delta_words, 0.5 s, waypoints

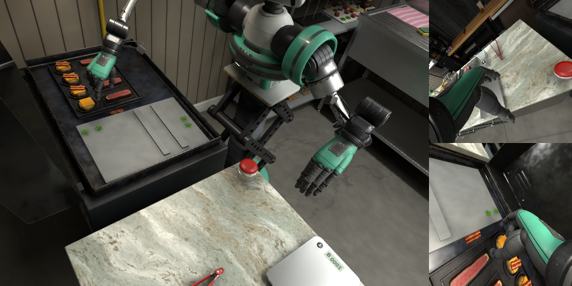R -291 754 917, -9 100 2, -37 -2 -93, 42, tips 15 8 124, 15 85 126, 6 43 74, -10 40 66, -22 39 60. L 362 654 533, 0 100 0, 76 0 65, 96, tips 15 12 123, 21 -106 124, 4 -106 125, -13 -107 122, -28 -104 102. Base. Camera 848, 10 72 69, 99 -14 0

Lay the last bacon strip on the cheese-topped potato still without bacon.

R right 34 down 17 near 8 tipnear 2 cw 21 tipright 3 close 1t500500500i500500500m500500500r500500500l500500500 L right 0 B500500500
